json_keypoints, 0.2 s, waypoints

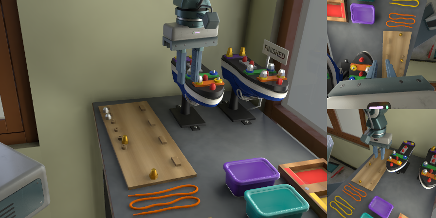R 514 -202 967, 1 0 -100, -85 53 -1, 23. Base. Camera -107 -527 1229, 76 47 -44, 54 -84 3
{"arm": {"points": [512.6, -201.6, 1086.7, 532.6, -213.6, 967.0, 495.8, -190.6, 966.4]}, "base": [0.0, 0.0, 0.000]}

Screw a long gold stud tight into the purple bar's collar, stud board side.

{"arm": {"points": [489.4, -202.0, 1068.6, 510.1, -210.5, 948.7, 469.9, -193.9, 948.5]}, "base": [-0.1, 0.0, 0.000]}
